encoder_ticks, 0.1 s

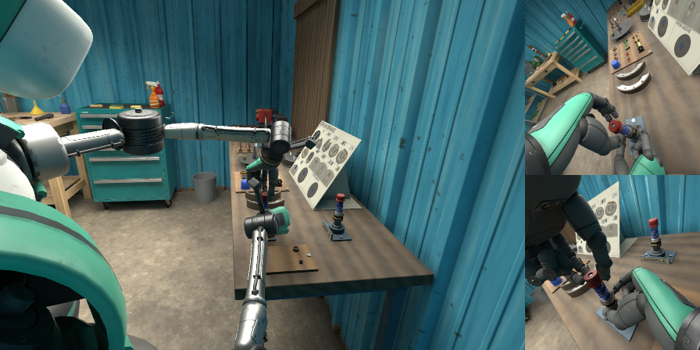R joints 48 2 -46 76 12 -39 88, 639 153 58, 22 82 -53, 97 -25 0, 14, tips 15 27 124, 15 67 125, 6 45 63, -10 43 56, -22 42 50. L joints 103 16 -95 62 62 -105 115, 642 156 134, 0 -1 -100, -29 -96 1, 30, tips 15 -24 124, 24 -69 125, 6 -70 126, -10 -41 66, -21 -39 60. Torso joints 208. Camera 124 -395 475, 63 69 -35, 74 -67 2
2589,2070,1523,2918,2179,1609,3045,14,15,27,124,15,67,125,6,45,63,-10,43,56,-22,42,50,3224,2234,965,2755,2756,855,3353,30,15,-24,124,24,-69,125,6,-70,126,-10,-41,66,-21,-39,60,208

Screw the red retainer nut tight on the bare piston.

2589,2069,1522,2918,2179,1609,3045,0,17,48,118,19,46,119,6,45,63,-10,42,56,-21,41,51,3216,2202,974,2696,2763,820,3391,30,16,-24,124,24,-69,125,6,-70,126,-10,-41,66,-21,-39,60,208
